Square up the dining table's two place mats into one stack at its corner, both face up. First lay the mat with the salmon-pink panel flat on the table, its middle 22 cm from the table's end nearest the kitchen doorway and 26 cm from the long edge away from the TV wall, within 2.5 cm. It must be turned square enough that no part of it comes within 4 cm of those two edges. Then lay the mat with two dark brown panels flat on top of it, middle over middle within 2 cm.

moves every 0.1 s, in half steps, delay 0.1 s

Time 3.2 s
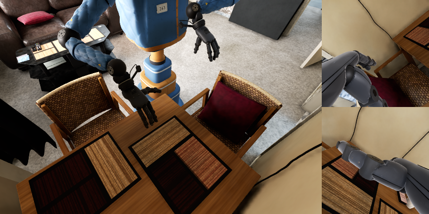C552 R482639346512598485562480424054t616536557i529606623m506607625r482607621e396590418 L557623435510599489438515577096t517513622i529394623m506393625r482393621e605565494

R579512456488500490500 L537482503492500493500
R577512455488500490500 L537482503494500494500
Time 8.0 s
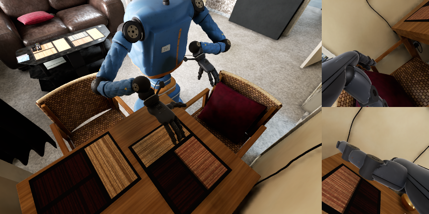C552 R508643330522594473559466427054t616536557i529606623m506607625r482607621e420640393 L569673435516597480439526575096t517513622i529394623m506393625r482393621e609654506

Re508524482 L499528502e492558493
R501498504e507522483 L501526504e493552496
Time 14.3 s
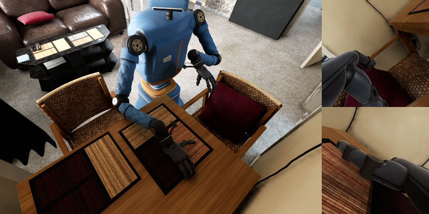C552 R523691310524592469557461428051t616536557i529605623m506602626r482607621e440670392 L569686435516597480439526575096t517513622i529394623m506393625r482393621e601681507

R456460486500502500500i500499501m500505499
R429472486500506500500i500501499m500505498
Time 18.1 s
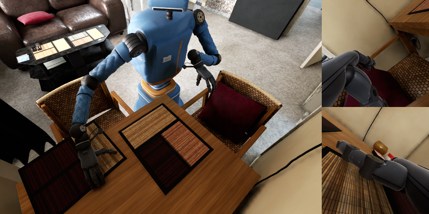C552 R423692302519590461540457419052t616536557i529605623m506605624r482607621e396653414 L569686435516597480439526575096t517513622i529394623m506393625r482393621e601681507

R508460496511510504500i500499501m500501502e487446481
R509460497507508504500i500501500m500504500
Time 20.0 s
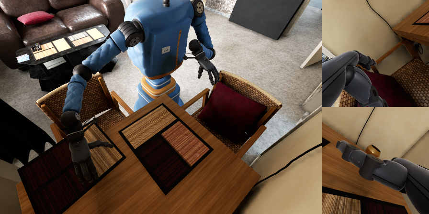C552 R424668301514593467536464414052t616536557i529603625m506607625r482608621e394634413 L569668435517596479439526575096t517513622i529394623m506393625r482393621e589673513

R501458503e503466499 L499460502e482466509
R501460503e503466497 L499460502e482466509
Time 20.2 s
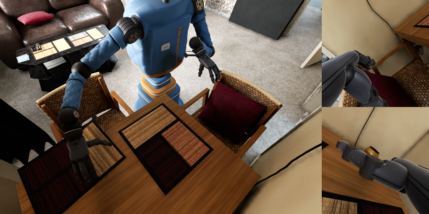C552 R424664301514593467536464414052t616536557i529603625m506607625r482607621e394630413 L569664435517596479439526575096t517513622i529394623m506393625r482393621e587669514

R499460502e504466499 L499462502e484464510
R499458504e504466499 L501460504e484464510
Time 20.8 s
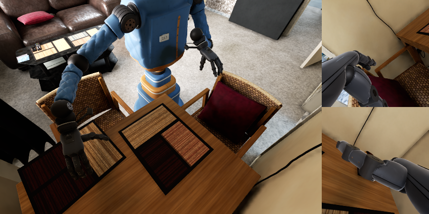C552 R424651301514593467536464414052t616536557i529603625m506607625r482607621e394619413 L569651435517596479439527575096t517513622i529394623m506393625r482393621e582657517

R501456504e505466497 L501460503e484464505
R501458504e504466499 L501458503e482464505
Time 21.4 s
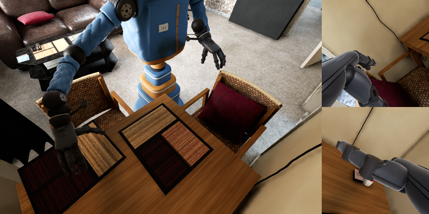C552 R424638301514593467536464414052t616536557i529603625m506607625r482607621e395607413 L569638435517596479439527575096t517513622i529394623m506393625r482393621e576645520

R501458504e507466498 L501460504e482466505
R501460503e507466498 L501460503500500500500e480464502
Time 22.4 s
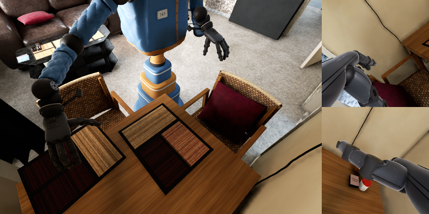C552 R425625301514593467536464414052t616536557i529603624m506607625r482607621e398594413 L569625435517597480439526575096t517513622i529394623m506393625r482393621e565632523

hold
R496496520497494510500t496493514i500499501m500497500r500498500
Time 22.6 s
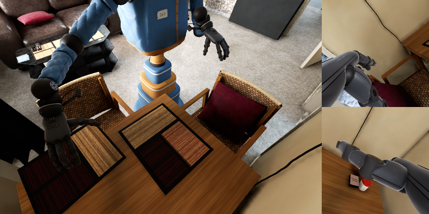C552 R425625301514593467537464414052t616536557i529603624m506607625r482607621e398593413 L569625435517597480439526575096t517513622i529394623m506393625r482393621e565632523

R491500535496488520500t479481538i499493501m500492500r501492500
R487504548496482526500t455474552i499489500m500489500r501489500
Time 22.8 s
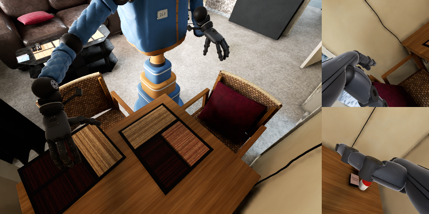C552 R424625303510594466541465416055t614532566i529602625m506605625r482605622e397593414 L569625435517597480439526575096t517513622i529394623m506393625r482393621e565632523

R485508554495480528500t430479549i499489500m500489500r501490499
R484510556495480530500t422490529i499491499m500488500r501490499
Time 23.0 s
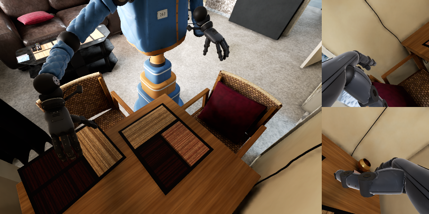C552 R422626308503594465551468420066t584513604i528593625m506597625r483597621e393593418 L569625435517596480439526575096t517513622i529394623m506393625r482393621e565632523

R486510558495480530500t446500512i500501500m500499500r501494500
R486512558495480530500t475516501i500495500m500498500r500495500
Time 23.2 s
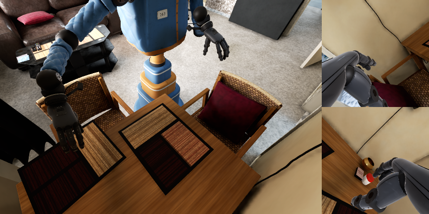C552 R420628314495593463560473425066t532507624i527588625m506590625r483591621e389593422 L569625435517597480439526575096t517513622i529394623m506393625r482393621e565632523

R488514559495478530500t492500500i500497500m500496500r500496500
R488516559495478530500t498506500i500494500m500495500
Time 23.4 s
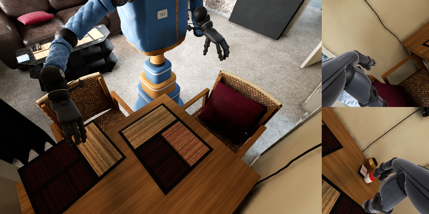C552 R418630320487591460569479430058t519515624i527587625m506591625r484588621e386594427 L569625435517596480439526575096t517513622i529394623m506393625r482393621e565632523

R486518558495480530500t499492500i500500499m500496500
R485520560495480530500i500501500
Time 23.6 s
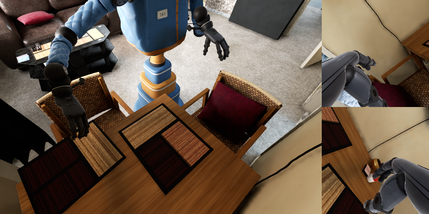C552 R416632327480588456576486437056t517514624i527585625m506587625r484587621e384595433 L569625435517596480439526575096t517513622i529394623m506393625r482393621e565632523

R487520561495480530500
R488520559495480530500
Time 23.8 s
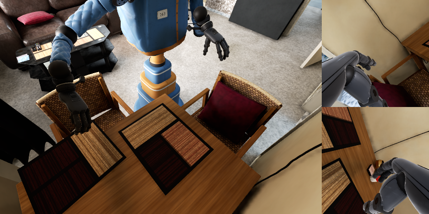C552 R414634333474584453582494444061t517509624i527586625m506586625r484586621e382595438 L569625435517596480439526575096t517513622i529394623m506393625r482393621e565632523

R488520559495480530500
R488522559495480530500
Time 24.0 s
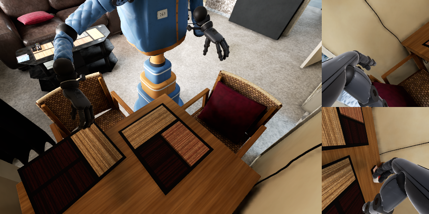C552 R412637339468580448587503450062t517507624i527586625m506586625r484586621e380596444 L569625435517596480439526575096t517513622i529394623m506393625r482393621e565632523

R488524557495480530500
R488524557495478530500
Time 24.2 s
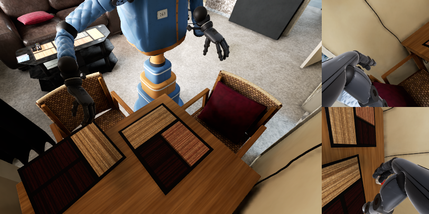C552 R411640345463574444590512457062t517507624i527586625m506586625r484586621e378595450 L569625435517596480439526575096t517513622i529394623m506393625r482393621e565632523

R486524556495478530500
R487524555493480529500e497502549
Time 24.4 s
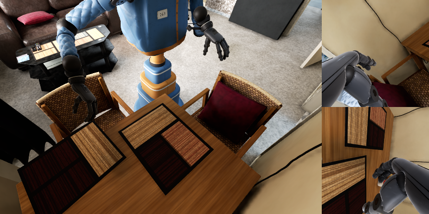C552 R409642351460568439591522465062t517507624i527586625m506586625r484586621e377594455 L569625435517596480439526575096t517513622i529394623m506393625r482393621e565632523

R487526555495480530500e506518554
R487526553495480530500e507514551
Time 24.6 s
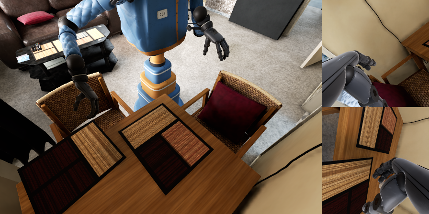C552 R408645357458562434591531471062t517507624i527586625m506586625r484586621e376594461 L569625435517596480439526575096t517513622i529394623m506393625r482393621e565632523

R489526549495480530500e507510551
R489526549495480530500e511514550
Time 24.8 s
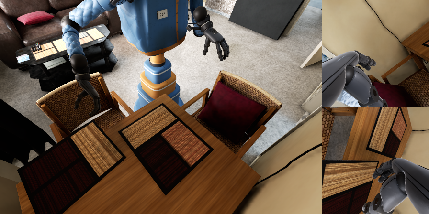C552 R406648362456555429588541477062t517507624i527586625m506586625r484586621e377596467 L569625435517596480439526575096t517513622i529394623m506393625r482393621e565632523

R489526547493480529500e508506547
R490526545493480529500e504496541
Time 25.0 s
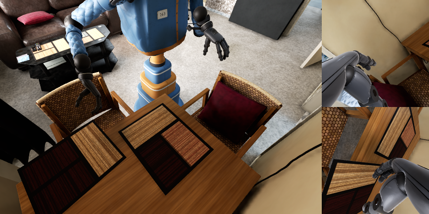C552 R405651367456549425585551483062t517507624i527586625m506586625r484586621e378598473 L569625435517597480439526575096t517513622i529394623m506393625r482393621e565632523

R489524543495480530500e503494537
R490524539495480530500
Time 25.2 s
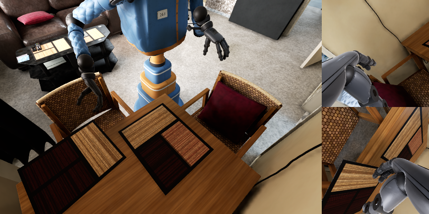C552 R404654372457542420579560488062t517507624i527586625m506586625r484586621e378597478 L569625435517596480439526575096t517513622i529394623m506393625r482393621e565632523

R488524536495480530500
R489524534495480530500
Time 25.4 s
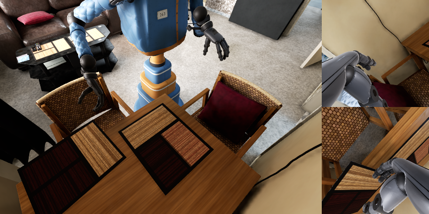C552 R403657376459535416572569493062t517507624i527586625m506586625r484586621e379597482 L569625435517596480439526575096t517513622i529394623m506393625r482393621e565632523

R488524532495478530500
R489522528493478529500
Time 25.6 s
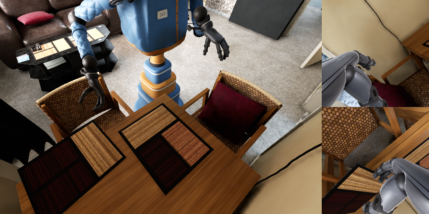C552 R401660379462529412564576497062t517507624i527586625m506586625r484586621e380596485 L569625435517596480439526575096t517513622i529394623m506393625r482393621e565632523

R490522526493480529500
R491520522495480530500
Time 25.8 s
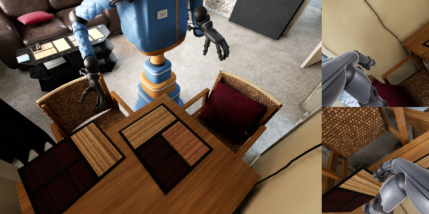C552 R400662382467522408555583500062t517507624i527586625m506586625r484586621e380596488 L569625435517596480439526575096t517513622i529394623m506393625r482393621e565632523

R490518518495480530500
R489514513494484525500
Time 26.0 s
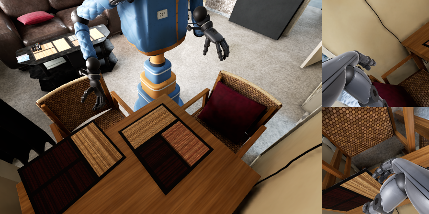C552 R399665384472516405545589502062t517507624i527586625m506586625r484586621e382597490 L569625435517596480439526575096t517513622i529394623m506393625r482393621e565632523

R495510509496488520500
R499504504
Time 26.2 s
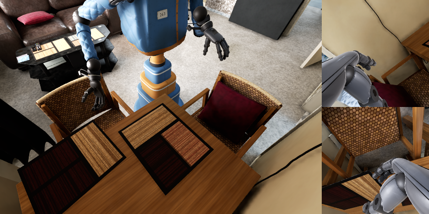C552 R398666385476512404536593503062t517507624i527586625m506586625r484586621e383598492 L569625435517596480439526575096t517513622i529394623m506393625r482393621e565632523

R499500502499498502500
hold
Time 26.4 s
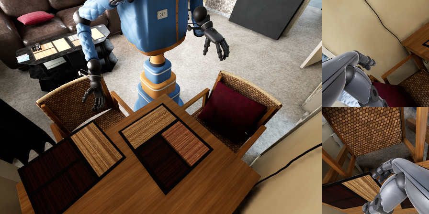C552 R398667385478511403534594503062t517507624i527586625m506586625r484586621e384599492 L569625435517596480439526575096t517513622i529394623m506393625r482393621e565632523

hold
R499510504498496506500t500502500i500498500m500497500r500497500
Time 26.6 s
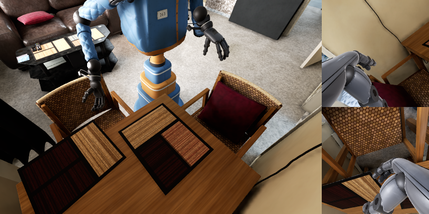C552 R398667385478511403534594503062t517507624i527586625m506586625r484586621e383599492 L569625435517596480439526575096t517513622i529394623m506393625r482393621e565632523

R499526504498492514500t500504500i500496500m500495500r500495500
R499542502496486520500i500496500m500495500r500495500
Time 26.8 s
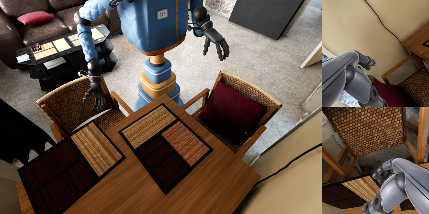C552 R398669385480510403531595503060t517508624i527585625m506585625r484585621e384599492 L569625435517596480439526575096t517513622i529394623m506393625r482393621e565632523

R497550501494482525500t500504500i500496500m500495500r500495500
R497556503494482525500t500504500i500495500m500495500r500495500
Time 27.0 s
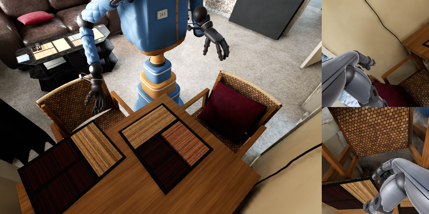C552 R398674385485506401522597503055t517511624i527583625m506581625r484581621e387603492 L569625435517596480439526575096t517513622i529394623m506393625r482393621e565632523

R499554502494482525500i500495500m500495500r500495500
R500546494497486522500t499504500i500495500m500494500r500495500
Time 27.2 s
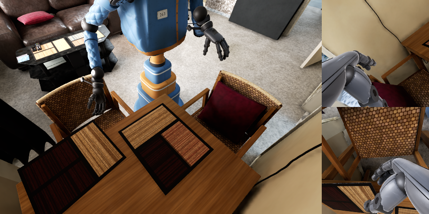C552 R398681385492503400512599502049t517513624i527579625m506578625r485578621e391608492 L569625435517596480439526575096t517513622i529394623m506393625r482393621e565632523

R499534483498490518500t499504500i500495500m500494500r500495500
R498520468499492510500t500504500i499494500m500494500r500495500
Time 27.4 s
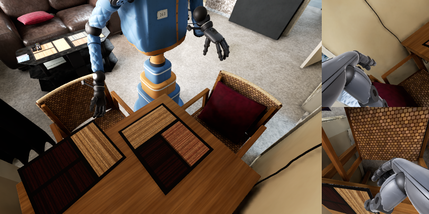C552 R398686383497501400504600501044t517515624i526576625m506574625r485575621e395613491 L569625435517596480439526575096t517513622i529394623m506393625r482393621e565632523

R499508458499496504500t500505500i499494500m500494500r500495500
R499500449t500505500i499494500m500494500r500495500
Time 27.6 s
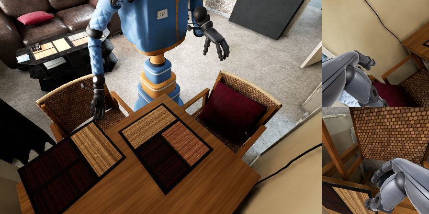C552 R398688379499500400500600500038t517517624i526573625m506570625r485572621e396616488 L569625435517596480439526575096t517513622i529394623m506393625r482393621e565632523

R500498448t500505500i499494500m500494500r500495500
R500496448t500505500i499494500m500494500r500495500
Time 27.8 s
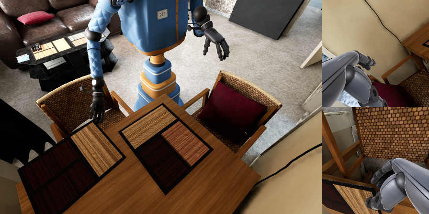C552 R398688373500500400500600500031t517521624i526569625m506567625r485569621e396617482 L569625435517596480439526575096t517513622i529394623m506393625r482393621e565632523

R499496449t500506500i499494500m500494500r500495500
R501496458t500506500i499494500m500494500r500495500
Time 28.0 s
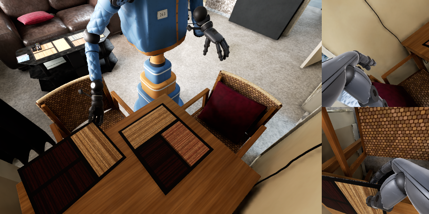C552 R398688367499500400500600500024t517523624i525565625m506563625r486566621e395617476 L569625435517596480439526575096t517513622i529394623m506393625r482393621e565632523

R499496470t500506500i499494500m500494500r500495500
R500498487t500506500i499493500m500494500r500495500
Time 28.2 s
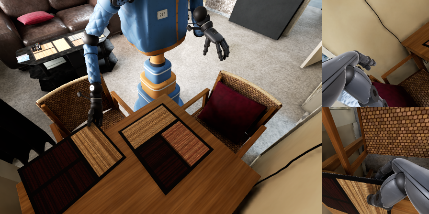C552 R398688362499500400500600500016t517527624i525561625m506559625r486563621e394617471 L569625435517596480439526575096t517513622i529394623m506393625r482393621e565632523

Rt500506500i499493500m500494500r500495500
Rt500506499i499493499m500499499r500495500
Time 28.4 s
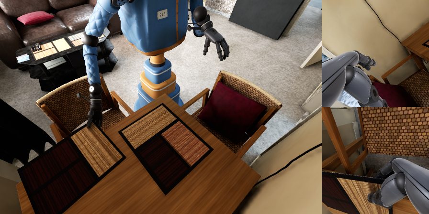C552 R398689361499500400500600500009t517531624i524557625m506556625r486559621e394617469 L569625435517596480439526575096t517513622i529394623m506393625r482393621e565632523

Rt500506499r500495500
Rt500505500r500495500
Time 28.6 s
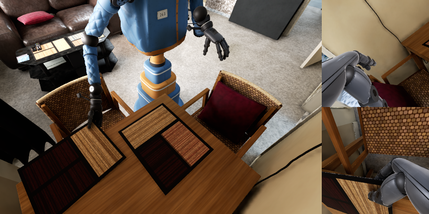C552 R398689361499500400500600500003t517534624i524553625m506554625r487556621e394617469 L569625435517596480439526575096t517513622i529394623m506393625r482393621e565632523

Rt500502500i500499500r500496500
Rt501510496i499493497m500496498r501494500
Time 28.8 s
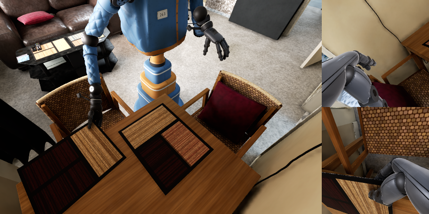C552 R398689361499500400501600500002t517536624i524553625m506555624r487554621e394617469 L569625435517596480439526575096t517513622i529394623m506393625r482393621e565632523

Rt503522490i499485493m500493497r500496498
R499494502t504530485i498480490m500491496r500494497
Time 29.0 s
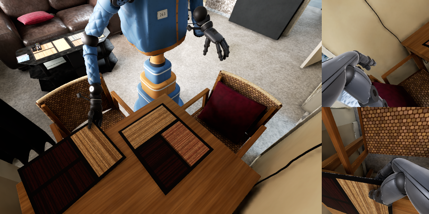C552 R398689361499500400500600500000t517537623i524552624m506553623r487552622e394617469 L569625435517596480439526575096t517513622i529394623m506393625r482393621e565632523

R499486502495498503500i499482491r500494497
R499476502491494503500r500495498
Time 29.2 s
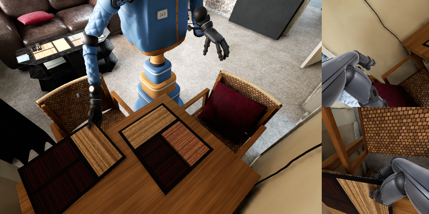C552 R398688361500500400500600500000t516538623i524551624m506552623r487552621e394617469 L569625435517596480439526575096t517513622i529394623m506393625r482393621e565632523

R501466503484492503500i498481491
R499458502480490504500
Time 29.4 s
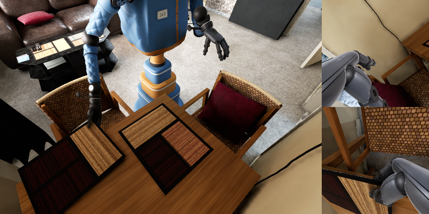C552 R398685361502496400499600496000t516538623i524552624m506552623r487551621e394618471 L569625435517596480439526575096t517513622i529394623m506393625r482393621e565632523

R499456502479488506500t505529486
R497456501479488506500
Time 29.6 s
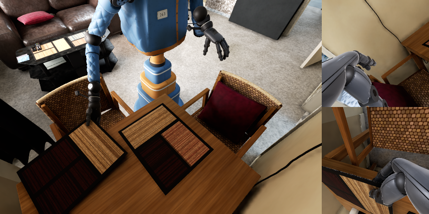C552 R398680361506488401497599488000t517538623i524552625m506552623r487551621e396619475 L569625435517596480439526575096t517513622i529394623m506393625r482393621e565632523

R499464502484492503500
R499474502489494503500
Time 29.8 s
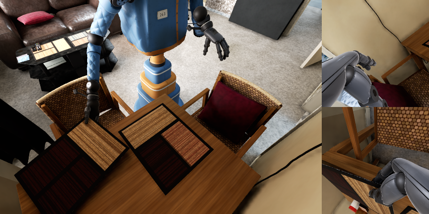C552 R398676361511482402496598481000t517538623i524552625m506551623r487550620e399620478 L569625435517596480439526575096t517513622i529394623m506393625r482393621e565632523

R499484502
R499492502496500501500
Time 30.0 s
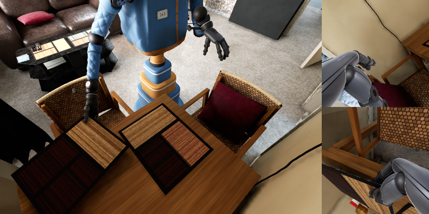C552 R398674361513479403495598478000t517538623i524552625m506551623r487550620e400621479 L569625435517596480439526575096t517513622i529394623m506393625r482393621e565632523

hold
hold
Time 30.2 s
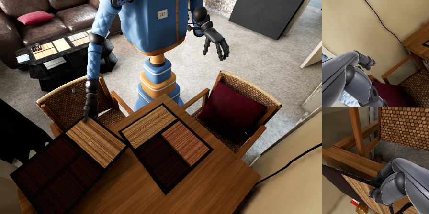C552 R398674361513478403495597477000t517538623i524552625m506551623r487550620e400621479 L569625435517596480439526575096t517513622i529394623m506393625r482393621e565632523

R506498506498492499500
R513500511498482499500
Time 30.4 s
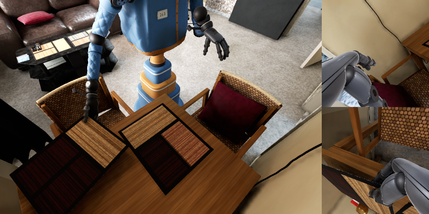C552 R398674361514478403496597477000t517538623i524552625m506551623r487550620e400621479 L569625435517596480439526575096t517513622i529394623m506393625r482393621e565632523

R519502514497474501500e479484493
R524502516498468499500e475480488
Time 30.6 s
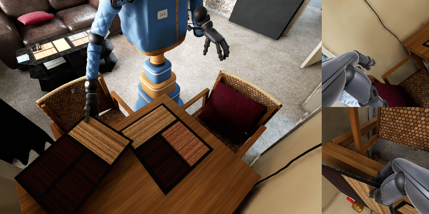C552 R400674362522478405498597477000t517538623i524552625m506551623r487550620e399621479 L569625435517596480439526575096t517513622i529394623m506393625r482393621e565632523

R526502517498466499500e477484486
R526504517500464500500e480486483
